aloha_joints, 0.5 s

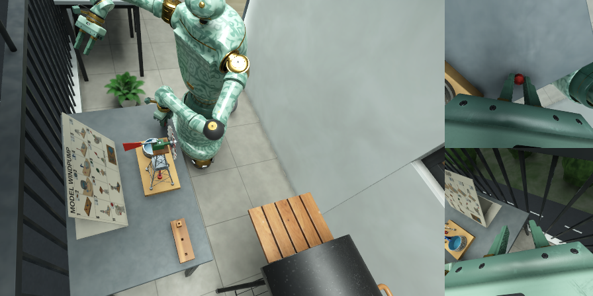R joints 111 60 -75 118 -136 87 21, 599 -233 318, 69 18 -70, 25 -97 0, 43. L joints 83 32 -91 118 -146 106 -18, 416 98 17, 0 0 -100, -95 -32 0, 20. Torso joints 196. Base. Camera 929 761 1144, -49 -27 -83, -71 68 20
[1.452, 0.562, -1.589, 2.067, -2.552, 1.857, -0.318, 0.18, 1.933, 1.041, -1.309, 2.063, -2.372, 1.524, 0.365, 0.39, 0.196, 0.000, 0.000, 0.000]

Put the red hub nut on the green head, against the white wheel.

[1.493, 0.727, -1.520, 2.182, -2.474, 1.849, -0.359, 0.00, 1.934, 1.040, -1.309, 2.063, -2.373, 1.525, 0.365, 0.39, 0.196, 0.000, 0.000, 0.000]
